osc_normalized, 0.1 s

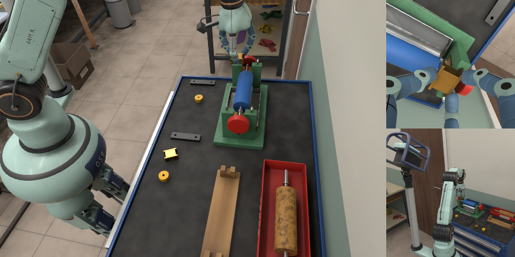R 575 172 1128, 8 6 -100, 17 98 7, 31, tips 0 -27 148, 18 13 147, -18 12 147. Base. Camera 542 -523 1572, -13 67 -74, 99 6 -12

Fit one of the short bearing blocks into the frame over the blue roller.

[0.066, 0.045, -0.037, 0.001, -0.010, -0.004, 0.77, 0.000, 0.000, 0.000, 0.000, 0.000, 0.000, 0.000, 0.000, 0.000, 0.000, 0.000, 0.000]
